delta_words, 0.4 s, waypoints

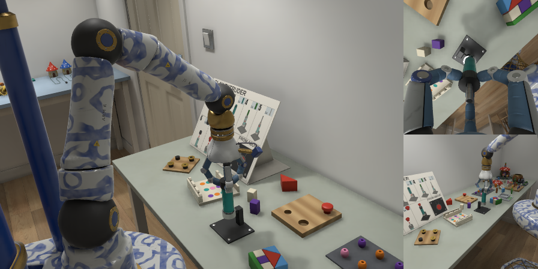R 15 549 895, 0 100 0, -81 0 -59, 29, tips 0 -25 132, 18 10 131, -20 10 132. Base. Camera 1494, -4 40 92, 100 9 0

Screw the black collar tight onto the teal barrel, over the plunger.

R right 1 up 1 near 1 cw 9 tipright 1 close 15t500511495i488493492m513491492 B500500500
